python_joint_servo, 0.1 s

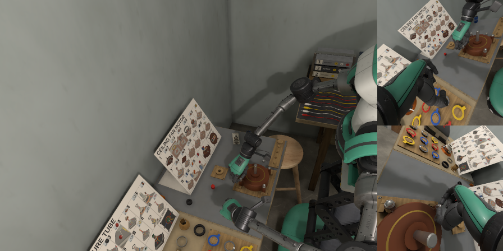R joints 61 18 -93 75 66 -34 -3, 465 71 58, -1 0 -100, 45 89 -1, 1, tips 18 35 106, 18 59 108, 7 44 69, -10 40 62, -21 40 56. L joints 73 88 -95 110 107 -36 -25, 401 319 188, -11 -14 -98, -82 58 1, 31, tips 16 -15 107, 16 -78 108, 6 -44 75, -10 -40 66, -22 -39 59. Torso joints 359. Base. Camera 238 836 1235, 37 -62 -70, -91 -39 -13
right.servo_j([1.063, 0.321, -1.623, 1.307, 1.152, -0.600, -0.049])
right.gripper.move(0.001)
right.move_thumb(0.018, 0.035, 0.106)
right.move_index(0.018, 0.059, 0.108)
right.move_middle(0.007, 0.044, 0.069)
right.move_ring(-0.010, 0.040, 0.062)
right.move_little(-0.021, 0.040, 0.056)
left.servo_j([1.277, 1.535, -1.660, 1.911, 1.874, -0.630, -0.445])
left.gripper.move(0.031)
left.move_thumb(0.016, -0.015, 0.107)
left.move_index(0.016, -0.078, 0.108)
left.move_middle(0.006, -0.044, 0.075)
left.move_ring(-0.010, -0.040, 0.066)
left.move_little(-0.022, -0.039, 0.059)
torso.move(0.359)
base.move(0.000, 0.000, 0.000)

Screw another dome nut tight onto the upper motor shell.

right.servo_j([0.951, 0.329, -1.522, 1.414, 0.656, -0.747, 0.552])
right.gripper.move(0.000)
right.move_thumb(0.019, 0.047, 0.100)
right.move_index(0.020, 0.049, 0.101)
right.move_middle(0.007, 0.044, 0.066)
right.move_ring(-0.010, 0.040, 0.059)
right.move_little(-0.021, 0.040, 0.054)
left.servo_j([1.275, 1.535, -1.661, 1.911, 1.876, -0.627, -0.447])
left.move_thumb(0.016, -0.015, 0.108)
left.move_little(-0.021, -0.039, 0.059)
